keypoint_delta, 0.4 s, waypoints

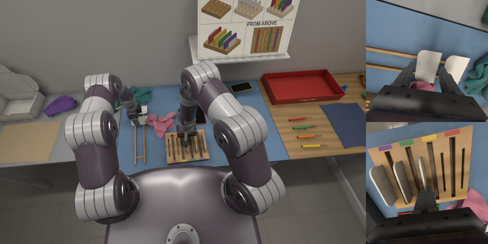R 17 807 356, 0 100 0, -99 0 -12, 3. L -273 824 492, 0 100 0, -15 0 99, 63. Base. Head -3 60. Camera 1668, 0 87 49, 100 0 0

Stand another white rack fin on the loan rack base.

R500500499510499502490500501 L501500499498499501498500501 B500500500 E500499
